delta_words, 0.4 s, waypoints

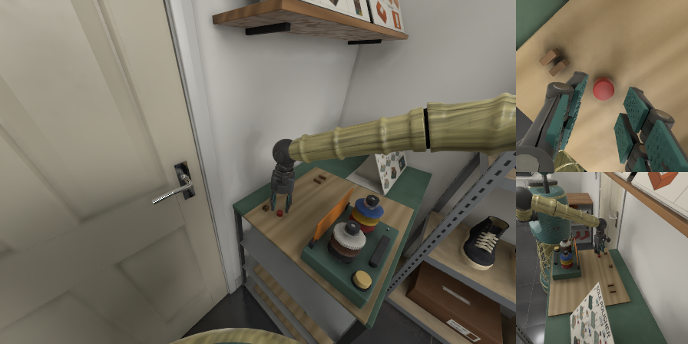R 89 487 496, 0 100 0, 98 0 -20, 41. Camera 561, 0 56 83, 100 0 0

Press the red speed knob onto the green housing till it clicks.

R left 1 down 10 away 1 tipaway 0
